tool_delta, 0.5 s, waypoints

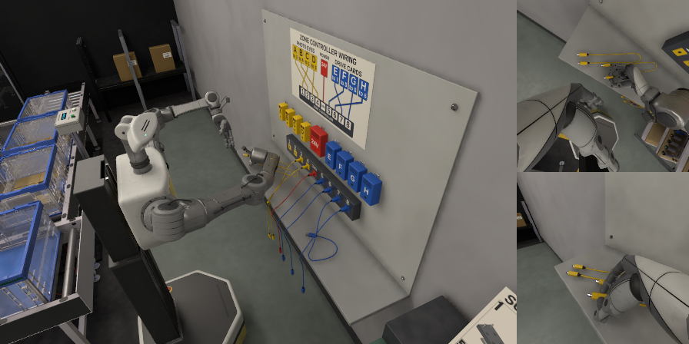R -127 1052 1475, -47 82 34, 59 0 81, 0, tips 18 38 122, 20 60 123, 7 48 68, -11 46 60. L -249 866 1448, 11 38 -92, -24 -89 -40, 104, tips 9 10 133, 25 -112 135, 6 -113 135, -11 -113 131. Base. Camera 1856, -6 60 80, 100 10 0

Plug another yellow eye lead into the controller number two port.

R567470308480509537501t502522490i503480488m500500500r500499501 L500500500i500500500m500500500 B500500500
